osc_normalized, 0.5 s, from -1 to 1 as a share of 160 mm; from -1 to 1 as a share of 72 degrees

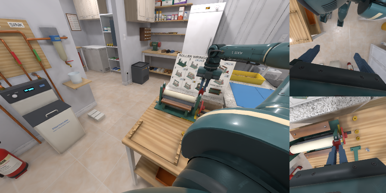R 281 -656 219, 0 -1 -100, -93 -37 1, 9. L 260 124 418, 0 0 -100, 0 100 0, 110. Base. Head -39 34. Camera 98 -55 511, 64 -51 -57, -62 -78 0

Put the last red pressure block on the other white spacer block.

[0.002, 0.000, -0.035, 0.002, 0.003, 0.003, 0.99, 0.000, 0.000, 0.000, 0.000, 0.000, 0.000, -1.00, 0.000, 0.000, 0.000, 0.000, 0.000]
